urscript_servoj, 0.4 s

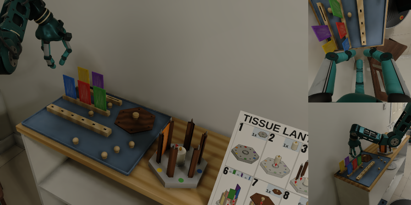R joints -7 21 95 -38 -99 -122, 510 -18 225, -2 -1 -100, -45 90 0, 23, tips 0 -20 152, 18 10 152, -17 10 152. Torso joints 826. Base. Camera -338 -364 668, 82 -3 -57, 2 -100 8
servoj([-0.1177, 0.3661, 1.6540, -0.6634, -1.7243, -2.1292])
rq_move(215)
set_thumb([0.000, -0.020, 0.152])
set_index([0.018, 0.010, 0.152])
set_middle([-0.017, 0.010, 0.152])
set_torso([0.826])
set_base([0.000, 0.000, 0.0000])

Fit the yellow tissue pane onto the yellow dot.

servoj([-0.0899, 0.4059, 1.5639, -0.6190, -1.6243, -2.1955])
set_index([0.017, 0.009, 0.152])
set_base([0.000, 0.000, -0.0005])
